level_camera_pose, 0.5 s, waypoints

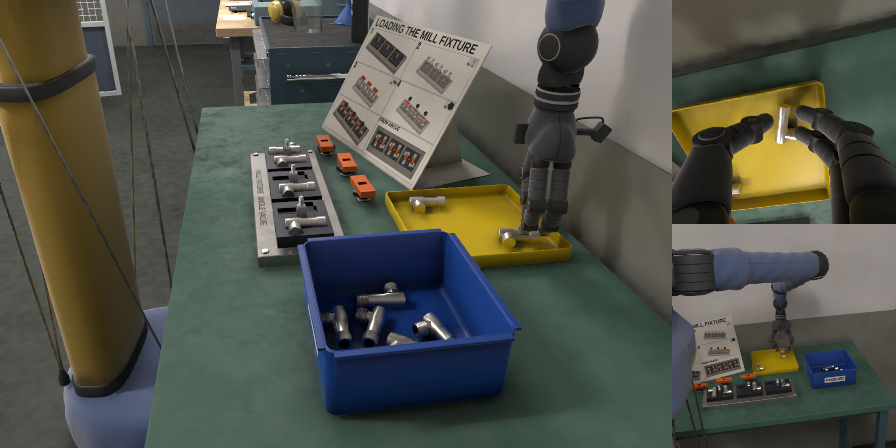R 314 405 780, 0 100 1, -10 1 -100, 27, tips 0 -25 177, 15 24 178, -15 24 178. Base. Camera 456, 0 47 88, 100 0 0
R578601445500600501490501400027t500500500i500500500m500500500 B500500500

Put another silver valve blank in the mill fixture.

R579608445500600501491501400026t500501500m500499500
